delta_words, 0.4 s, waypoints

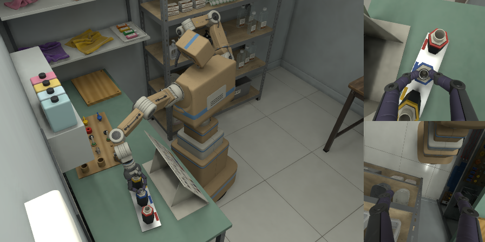R 1 1162 1891, 0 100 0, -68 0 -73, 126, tips 0 -74 146, 0 74 147. L -213 1275 875, 29 91 -29, -70 0 -71, 16, tips 0 16 146, 0 -17 146. Base. Camera 1400, 0 68 73, 100 1 0

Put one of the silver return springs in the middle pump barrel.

R right 0 tipaway 0i500500500 L down 1 tipaway 0 open 15t500509500i500493500 B500500500
